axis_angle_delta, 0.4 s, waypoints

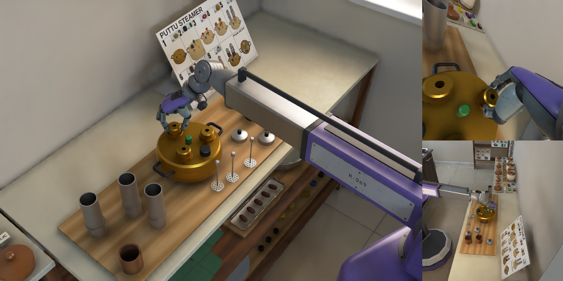R 801 282 128, -1 0 -100, 53 85 -1, 33, tips 15 23 121, 25 70 123, 6 71 122, -8 29 72, -16 30 63. Base. Camera -201 689 1148, 62 -33 -71, -48 -88 -1

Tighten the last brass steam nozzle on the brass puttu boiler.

position: 0.0 0.0 0.0; rotation: -0.01 -0.01 -1.00 50.6; gripper: 1.9; thumb: 0.1 0.6 -0.1; index: -0.2 -0.6 -0.1; middle: 0.0 -0.5 -0.1; ring: 0.0 -0.2 -0.6; little: 0.1 0.0 -0.4
base: 0.0 0.0 0.0
